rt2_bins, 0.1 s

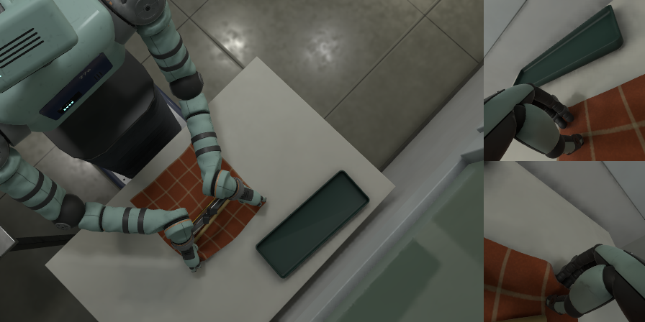R 550 -127 13, 3 -1 -100, 83 -56 3, 19, tips 13 23 104, 17 55 105, 4 54 105. L 554 109 12, 3 0 -100, -86 -51 -3, 19, tips 14 -22 104, 18 -54 105, 3 -54 105. Base. Camera 580 39 1451, -9 9 -99, 72 70 0

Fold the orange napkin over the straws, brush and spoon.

0 127 129 128 127 126 129 220 128 129 128 128 126 128 128 127 128 127 127 128 129 126 129 214 128 127 128 128 129 128 128 129 128 128 128 128
